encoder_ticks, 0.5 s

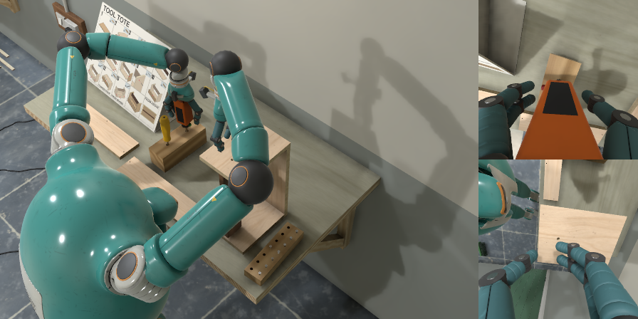R joints 131 41 -78 84 -54 99 -131, 373 5 418, 0 0 -100, 89 45 0, 28, tips 0 -40 145, 12 4 147, -12 4 147. L joints 86 91 -86 107 -81 75 -27, 411 394 140, 1 0 -100, 49 -87 1, 72, tips 0 46 146, 12 -44 146, -12 -44 146. Torso joints 487. Base. Camera -128 -983 1605, 31 58 -76, 87 -50 -3
3533,2510,1158,3009,1437,3179,552,28,0,-40,145,12,4,147,-12,4,147,3023,3084,1073,3268,1132,2900,1736,72,0,46,146,12,-44,146,-12,-44,146,487,0,0,2048

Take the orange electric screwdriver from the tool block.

3533,2510,1158,3008,1437,3179,552,19,0,-30,146,12,5,148,-12,5,147,3023,3084,1073,3268,1131,2900,1736,54,0,36,146,12,-34,147,-12,-34,146,487,0,0,2048
